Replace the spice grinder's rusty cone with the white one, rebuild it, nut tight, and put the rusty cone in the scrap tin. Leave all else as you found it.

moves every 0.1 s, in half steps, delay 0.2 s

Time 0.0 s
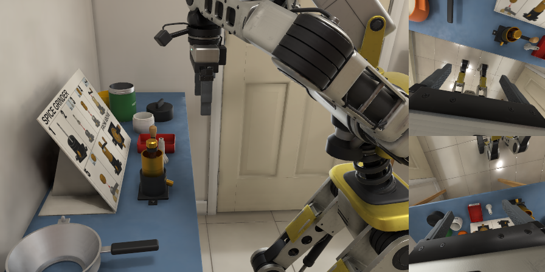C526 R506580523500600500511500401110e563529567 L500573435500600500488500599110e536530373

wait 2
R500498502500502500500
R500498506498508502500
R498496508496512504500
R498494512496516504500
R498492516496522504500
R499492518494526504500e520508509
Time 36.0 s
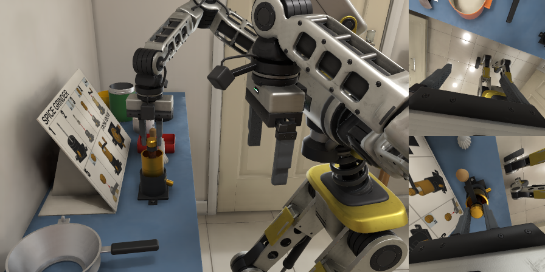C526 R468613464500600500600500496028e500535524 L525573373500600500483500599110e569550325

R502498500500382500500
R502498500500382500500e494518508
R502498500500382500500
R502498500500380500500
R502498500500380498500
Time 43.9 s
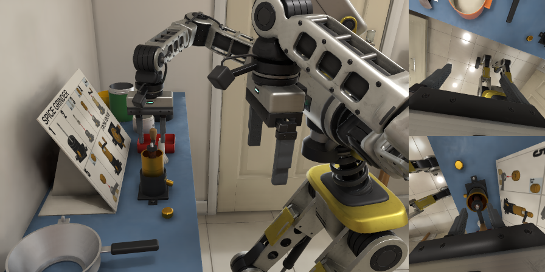C526 R469611464500600500400500493044e496550530 L525573373500600500483500599110e568550325

R500516500
R500508500
hold
hold
R500500500500500500460
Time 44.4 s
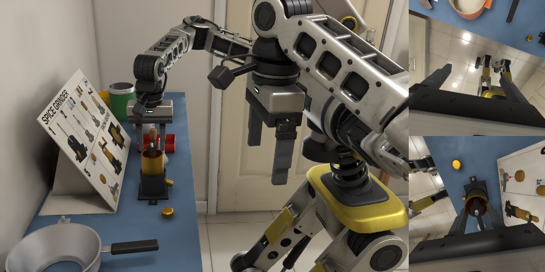C526 R468617464500600500400500493044e495552530 L525573373500600500483500599110e568550325

R500500500500500500460
R500500500500500500472
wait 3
R500490500
R500478500
R500466500
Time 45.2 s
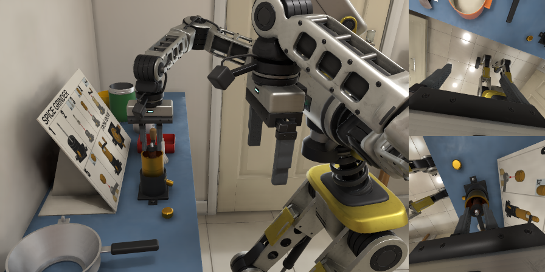C526 R468617464500600500400500493028e495552530 L525573373500600500483500599110e568550325

R500460494
R493466458e493478460
R486480420e482484423
R481498399e477498401
R481514393e481510395
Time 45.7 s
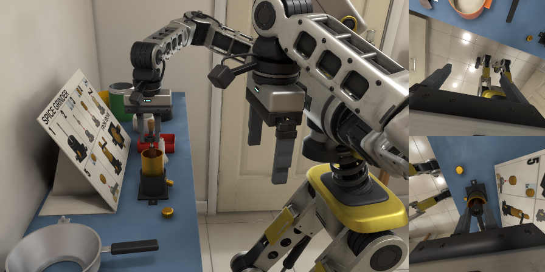C526 R467608458500600500400500493028e495548527 L525573373500600500483500599110e568550325

R483534398
R485556408
R486578426
R488596446
R493606466500498502500
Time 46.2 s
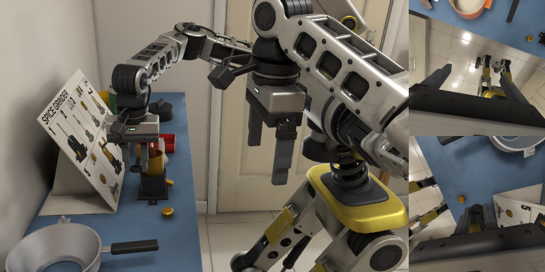C526 R463617431501600501400501493028e490553499 L525573373500600500483500599110e569550325

R495608480
R498598490
R498582496
R500556500
R500532500
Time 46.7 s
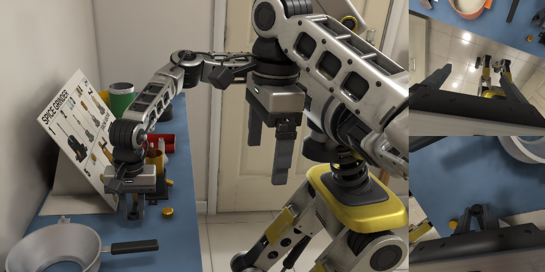C526 R461644424500600501400500493028e489568488 L525573373500600500483500599110e569550325

R500514500
R500506500498500500500
hold
hold
R500500502500500500516
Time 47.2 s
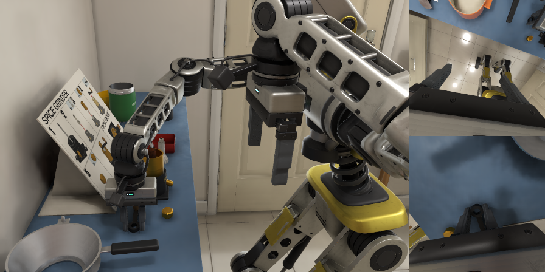C526 R461650424500600500400500493028e490573486 L525573373500600500483500599110e569550325

hold
hold
hold
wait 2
R500478500
R500452504500500500532
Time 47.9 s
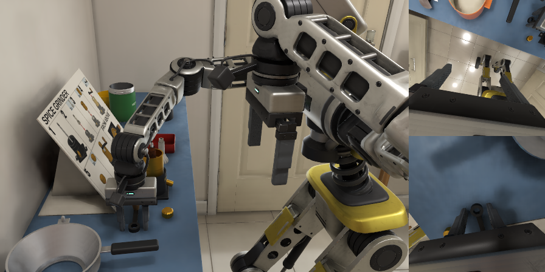C526 R461650424500600500400500493044e489573487 L525573373500600500483500599110e569550325

R503432522
R507424542
R510422558e496444566
R512428568e502444574
R514432572500500498500
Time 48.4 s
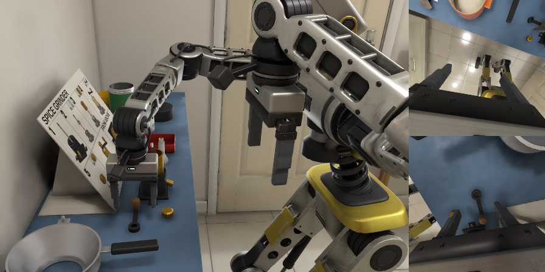C526 R462635430499600500400499493076e488565494 L525573373500600500483500599110e569550325

R514434574
R514434574
R514434576
R514440578
R512458578
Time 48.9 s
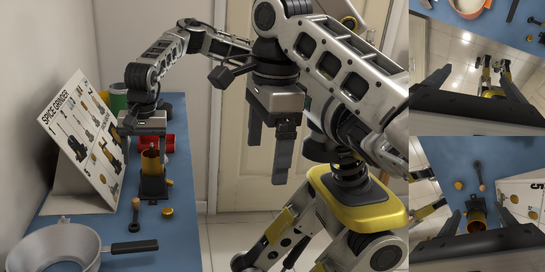C526 R466618448499600500400499493076e491552515 L525573373500600500483500599110e568550325

R508512554
R505564526
R502580508e492528502
R500566502
R500544500
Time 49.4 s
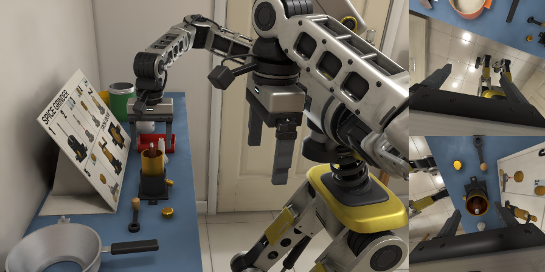C526 R468615464500600500400500493076e495551530 L525573373500600500483500599110e569550325

R500526500
R500512500
hold
hold
R500500498500500500460
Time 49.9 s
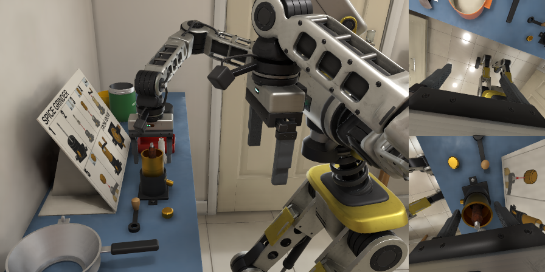C526 R468626464500600500400500493076e494555530 L525573373500600500483500599110e568550325

R500500498500500500460
R500500500500500500460
R500500500500500500490
R500500500500500500490
R500500500500500500490
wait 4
R500474500
R500448500
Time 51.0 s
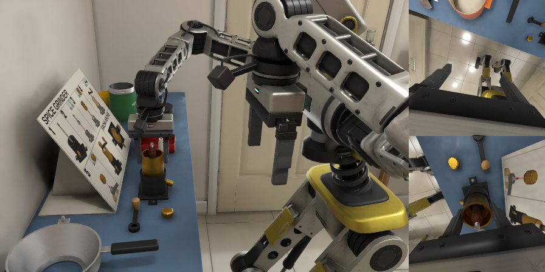C526 R468626464500600500400500493058e493555529 L525573373500600500483500599110e568550325

R500426500
R500416500
R500410500
R500416496e512460494
R507438472
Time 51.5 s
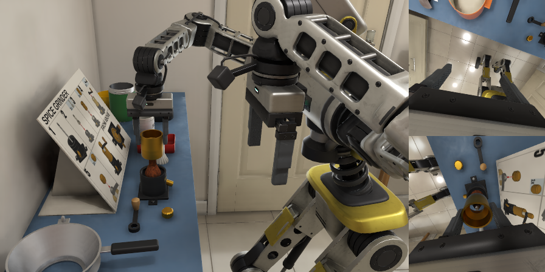C526 R468610464500600500400500493058e495550530 L525573373500600500483500599110e568550325

R514466446
R520506429
R520542423
R522562425
R520564425
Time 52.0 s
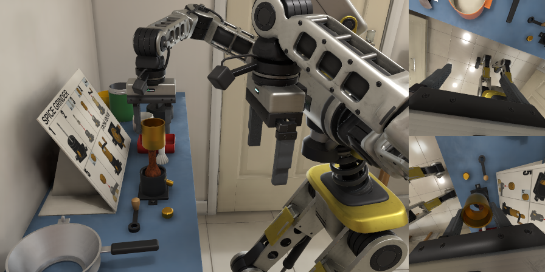C526 R472601452500600501400500493058e495543522 L525573373500600500483500599110e569550325

R520564427
R520566427e490526430
R520566427e494528428
R520566427e498532426
R520566429
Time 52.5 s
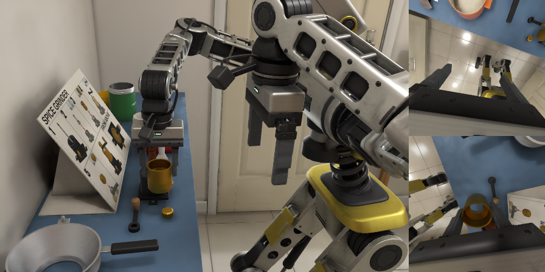C526 R477619431500600501400500493058e490550503 L525573373500600500483500599110e568550325

R518566433
R513562452
R507554472
R504538490
R500524498
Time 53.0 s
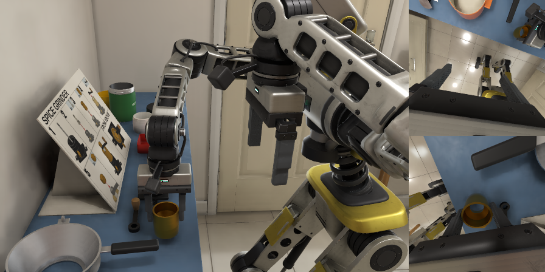C526 R482637415500600501400500493058e491561484 L525573373500600500483500599110e568550325

hold
hold
hold
R500502500500500500518
hold
hold
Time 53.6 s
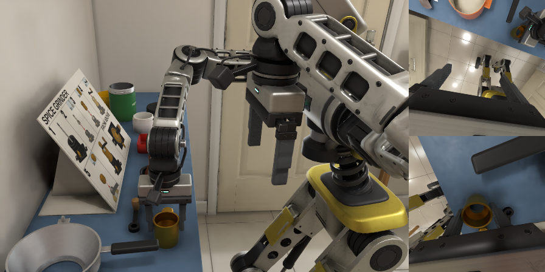C526 R482641414500600500400500493058e491564482 L525573373500600500483500599110e569550325

hold
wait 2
R500472500
R500444504
R495426524
R487420548500500500464
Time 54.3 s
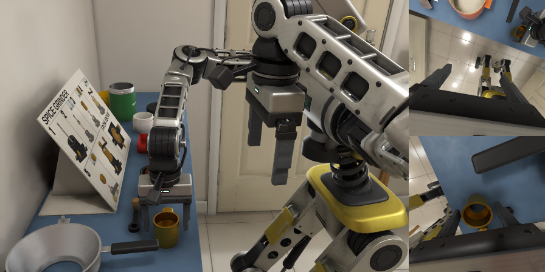C526 R482640414500600500400500493076e491563482 L525573373500600500483500599110e569550325

R480422569
R478430581
R477434585
R477434585
R477438587
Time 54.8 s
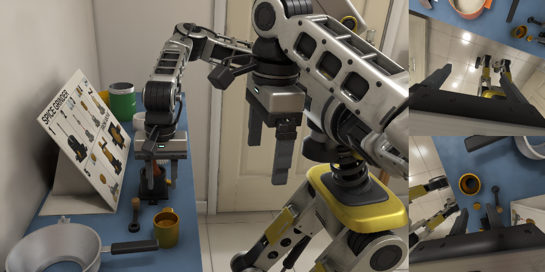C526 R478619428500600500400500493040e490551498 L525573373500600500483500599110e569550325

R475442591e518474579
R475456595e522480579
R475478595
R480528573
R487572544
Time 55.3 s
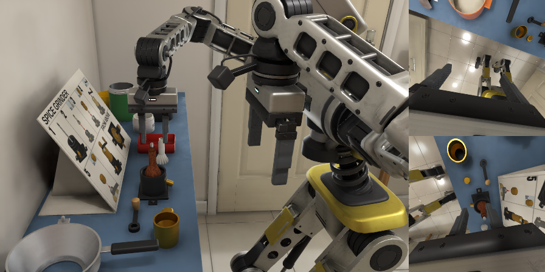C526 R471603453500600500400500493040e494544521 L525573373500600500483500599110e569550325

R493588518
R498578504
R500554500
R500532500
R500514500
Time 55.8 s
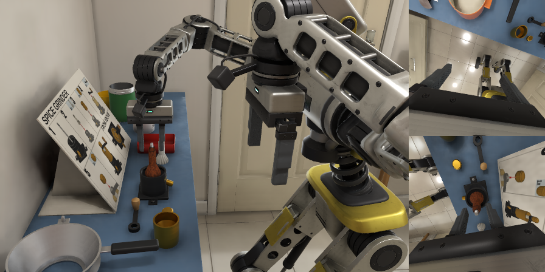C526 R468617464500600500400500493040e494553530 L525573373500600500483500599110e569550325

hold
hold
R500500500500500500460
hold
hold
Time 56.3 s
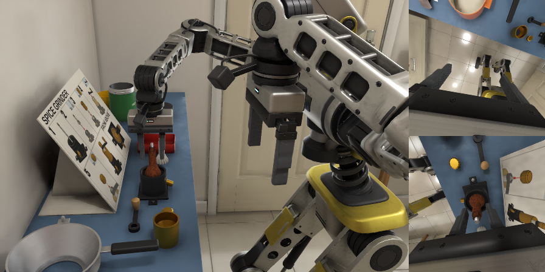C526 R468623464500600500400500493040e494554530 L525573373500600500483500599110e569550325

hold
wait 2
R500474500
R500448500
R500426500e512462502
R500418500
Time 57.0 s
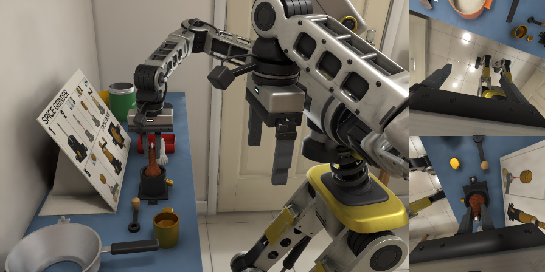C526 R468621464500600500400500493018e494554530 L525573373500600500483500599110e569550325

R500412498
R500418506
R501440538
R502468574
R503500596
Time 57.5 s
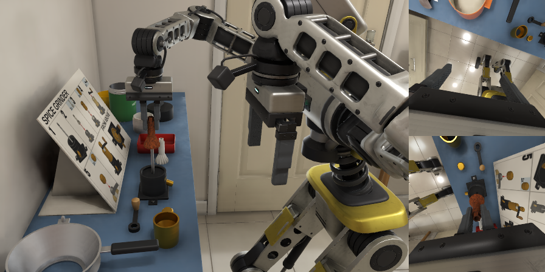C526 R468600464500600500400500493018e497544530 L525573373500600500483500599110e569550325

R503526602e540522581
R503536604e546528581
R505536604e548534575
R505538606e552536568
R503538606
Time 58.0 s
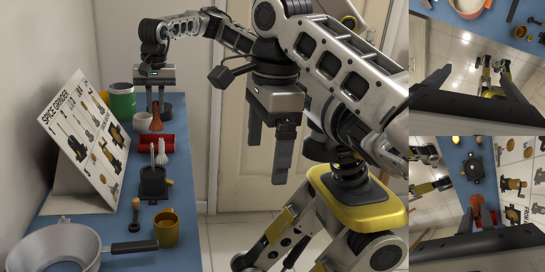C526 R469600489500600500400500493018e507548550 L525573373500600500483500599110e569550325

R503536604
R503536604
R503538604
R503538604
R503540602
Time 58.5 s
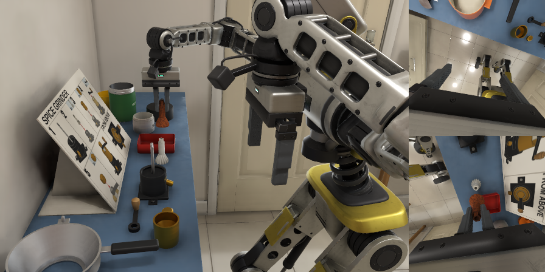C526 R470610517500600500400500493018e523559567 L525573373500600500483500599110e569550325

R503544600
R503556594
R503566584
R502570558
R501566530
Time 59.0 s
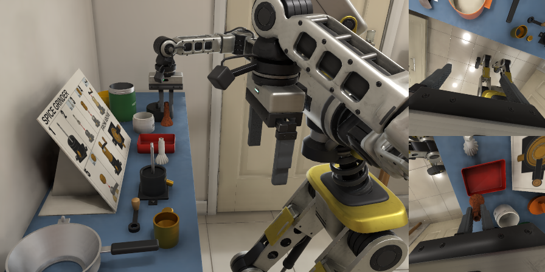C526 R471623545500600500400500493018e537568575 L525573373500600500483500599110e569550325

R500548512
R500528502
R500512498
R500504498
R500500500
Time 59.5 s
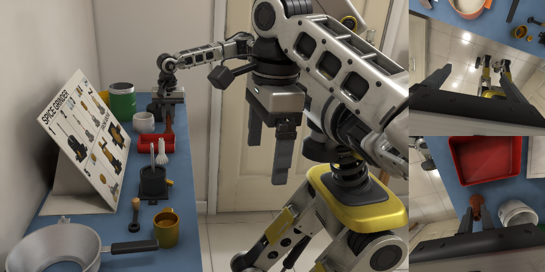C526 R471638553500600500400500493018e539571575 L525573373500600500483500599110e569550325

hold
R500500500500500500522
hold
hold
hold
hold
